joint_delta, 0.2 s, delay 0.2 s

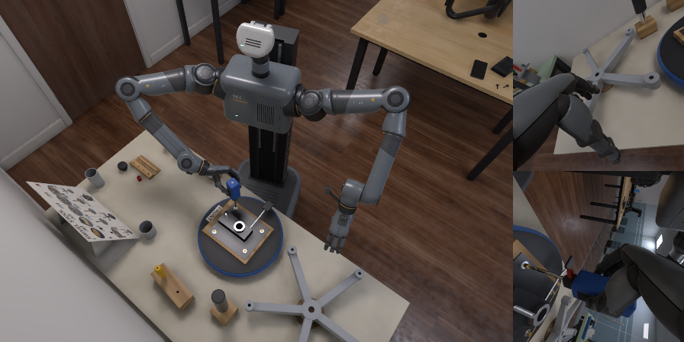R joints 77 77 -117 130 2 24 -23, 373 -12 239, 46 71 -54, -84 53 -2, 35, tips 17 20 123, 26 72 125, 6 72 124, -15 71 121. L joints 63 118 -101 115 -93 14 -166, 420 427 201, -1 0 -100, -100 0 1, 96, tips 17 13 122, 29 -106 123, 6 -107 125, -18 -107 121. Torso joints 612. Base. Camera 1021 329 1516, -50 -18 -84, -33 94 -1

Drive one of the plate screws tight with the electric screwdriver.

R492495503495502499494485t506550477i498470489m500484495r501492498 B500500500
